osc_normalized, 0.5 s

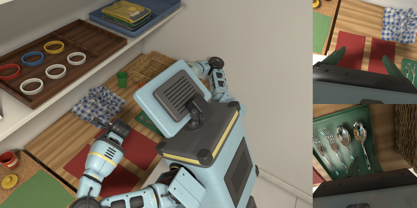R 399 -258 867, 0 0 -100, -1 -100 0, 34. L 481 227 1003, 56 0 -83, 0 -100 0, 110. Base. Camera 11 573 1867, 33 -58 -74, -83 -56 7

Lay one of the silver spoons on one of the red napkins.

[0.036, 0.002, -0.189, 0.000, 0.002, 0.013, 0.46, 0.000, 0.000, 0.000, 0.000, 0.000, 0.000, -1.00, 0.000, 0.000, 0.000]
